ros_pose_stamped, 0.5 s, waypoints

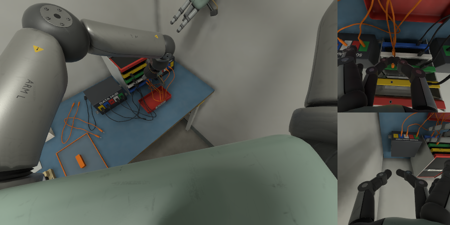R 773 -233 359, 38 29 -88, -62 78 -1, 9, tips 0 -14 145, 23 102 129, 0 13 146, -23 98 133. L 662 4 132, 50 26 -82, -47 88 -1, 0, tips 0 7 145, 23 -84 142, 0 -5 148, -23 -81 144. Base. Camera 120 -15 659, 47 -9 -88, -19 -98 0
right_pose: {position: {x: 0.7728, y: -0.2326, z: 0.3588}, orientation: {x: -0.321, y: 0.914, z: 0.077, w: 0.236}}
right_gripper: {position: 0.0091}
right_thumb: {thumb_x: 0.0000, thumb_y: -0.0138, thumb_z: 0.1451}
right_index: {index_x: 0.0230, index_y: 0.1024, index_z: 0.1290}
right_middle: {middle_x: 0.0000, middle_y: 0.0130, middle_z: 0.1462}
right_ring: {ring_x: -0.0230, ring_y: 0.0982, ring_z: 0.1330}
left_pose: {position: {x: 0.6619, y: 0.0044, z: 0.1319}, orientation: {x: -0.233, y: 0.926, z: 0.069, w: 0.289}}
left_gripper: {position: 0.0000}
left_thumb: {thumb_x: 0.0000, thumb_y: 0.0067, thumb_z: 0.1454}
left_index: {index_x: 0.0230, index_y: -0.0841, index_z: 0.1424}
left_middle: {middle_x: 0.0000, middle_y: -0.0048, middle_z: 0.1478}
left_ring: {ring_x: -0.0230, ring_y: -0.0807, ring_z: 0.1439}
base: {forward: 0.0000, left: 0.0000, turn_left: 0.000}

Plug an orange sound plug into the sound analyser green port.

right_pose: {position: {x: 0.7731, y: -0.2324, z: 0.3584}, orientation: {x: -0.321, y: 0.914, z: 0.077, w: 0.236}}
right_gripper: {position: 0.0095}
right_thumb: {thumb_x: 0.0000, thumb_y: -0.0140, thumb_z: 0.1455}
right_index: {index_x: 0.0230, index_y: 0.1026, index_z: 0.1286}
right_middle: {middle_x: 0.0000, middle_y: 0.0138, middle_z: 0.1464}
right_ring: {ring_x: -0.0230, ring_y: 0.1024, ring_z: 0.1289}
left_pose: {position: {x: 0.6599, y: 0.0030, z: 0.1367}, orientation: {x: -0.233, y: 0.925, z: 0.069, w: 0.290}}
left_gripper: {position: 0.0080}
left_thumb: {thumb_x: 0.0000, thumb_y: 0.0152, thumb_z: 0.1450}
left_index: {index_x: 0.0230, index_y: -0.1010, index_z: 0.1305}
left_middle: {middle_x: 0.0000, middle_y: -0.0129, middle_z: 0.1464}
left_ring: {ring_x: -0.0230, ring_y: -0.1001, ring_z: 0.1314}
base: {forward: -0.0001, left: -0.0001, turn_left: 0.000}
